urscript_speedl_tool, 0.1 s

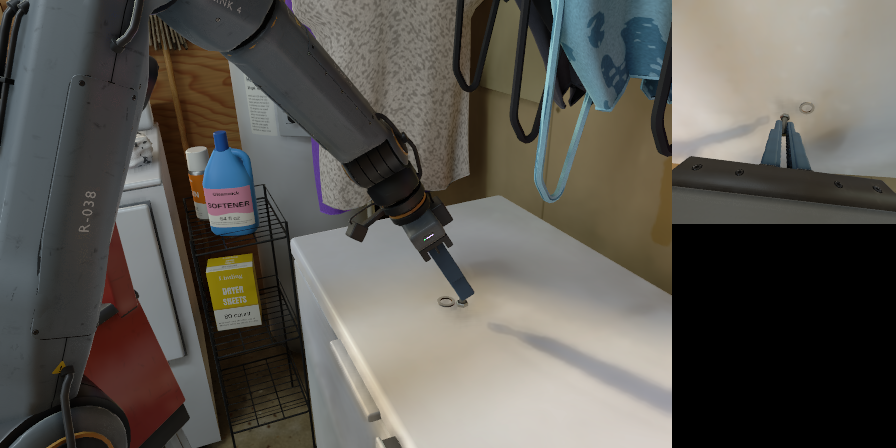R 168 471 731, 49 87 6, -13 1 99, 8. Camera 523, -3 42 91, 100 7 0

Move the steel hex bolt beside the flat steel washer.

speedl(in_tool([-0.037, 0.130, 0.060, 0.00, 0.00, 0.00]), a=5)
rq_move(255)
